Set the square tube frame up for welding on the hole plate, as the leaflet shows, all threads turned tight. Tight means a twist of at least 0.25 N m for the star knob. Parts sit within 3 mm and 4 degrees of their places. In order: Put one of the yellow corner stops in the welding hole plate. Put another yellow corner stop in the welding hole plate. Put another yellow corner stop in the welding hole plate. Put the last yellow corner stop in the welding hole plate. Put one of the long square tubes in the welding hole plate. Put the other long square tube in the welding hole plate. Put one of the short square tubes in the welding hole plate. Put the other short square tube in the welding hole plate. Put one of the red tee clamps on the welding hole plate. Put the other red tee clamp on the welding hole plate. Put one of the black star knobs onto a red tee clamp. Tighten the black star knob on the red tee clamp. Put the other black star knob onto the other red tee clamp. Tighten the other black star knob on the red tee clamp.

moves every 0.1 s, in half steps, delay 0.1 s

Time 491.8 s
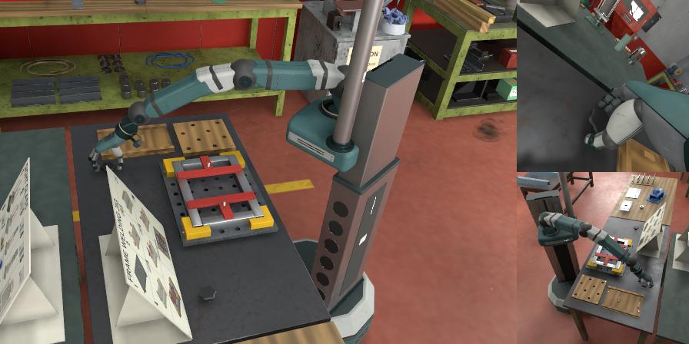C538 R399791615500600500401500485054t515513624i524582626m506581626e507704635

Rt500504500i500495500m500495500
Rt500504500i500495500m500495500
Rt500504500i500495500m500495500
Rt500499500i500494500m500498500
Ri500494500m500500499
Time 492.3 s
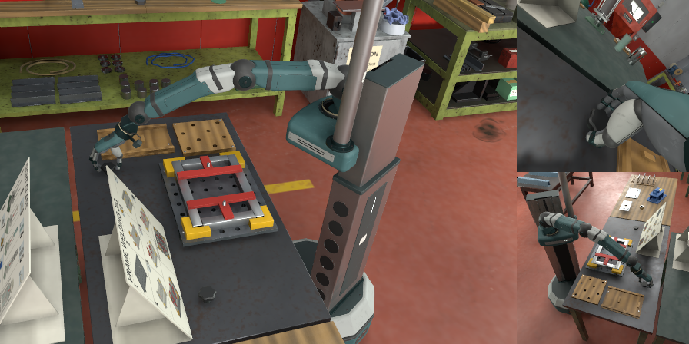C538 R399791615500600500401500485043t515517625i524574626m506575626e507704635

Rt500505499i500498499m500497499
Rt501519497i499494499m500492498
Rt502529493i499490497m500487496
Rt503530493i498487497m500486496
Rt502529492i498485496m499484495
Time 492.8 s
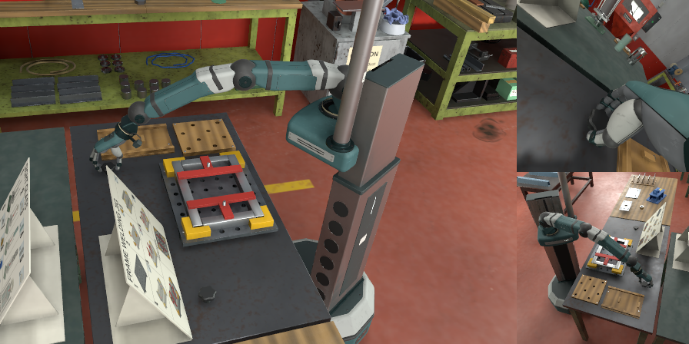C538 R399791615500600500401500485040t515519624i524572625m506574625e507704635

R501498502
R503484501
R504468499
R515460497
R532460497500498500500
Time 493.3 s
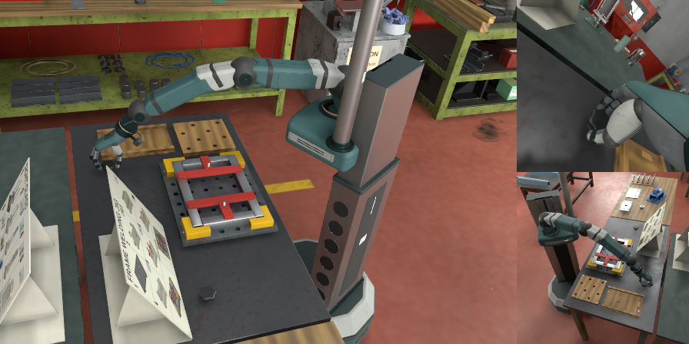C538 R400787615500600500401500485039t515519624i524572625m506573625e508697635

R556454493
R578448493500496500500
R592444493
R599440492501496497500
R601440491501496497500
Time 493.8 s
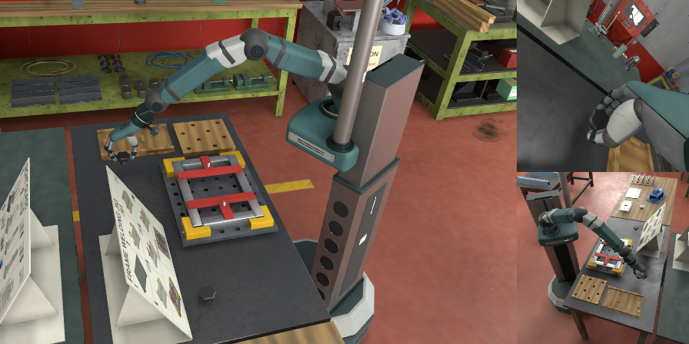C538 R417775613499600500401499483039t515519624i524572625m506573625e518668635

R599440492501496497500
R587448496501496497500
R569458498501496497500
R545474498
R525484497
